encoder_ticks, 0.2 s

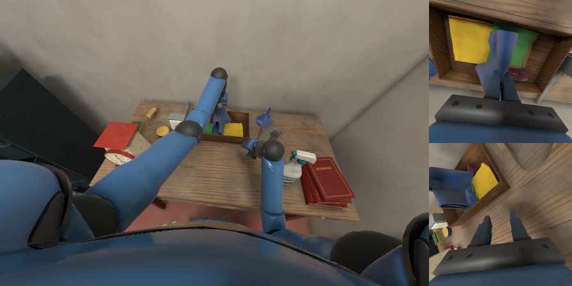R joints -11 1 133 5 -98 -141, 495 -113 149, 55 20 -81, -30 -86 -42, 40. L joints -14 59 44 -1 -101 13, 718 60 158, 5 0 -100, 1 100 1, 10. Torso joints 697. Base. Camera 101 8 751, 55 7 -83, 12 -99 0
1922,2056,3559,2109,933,441,40,1889,2718,2552,2037,903,2202,10,697,0,0,2048

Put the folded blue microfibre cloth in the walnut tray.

1922,2056,3559,2109,933,440,40,1898,2708,2560,2038,905,2192,7,697,0,0,2048
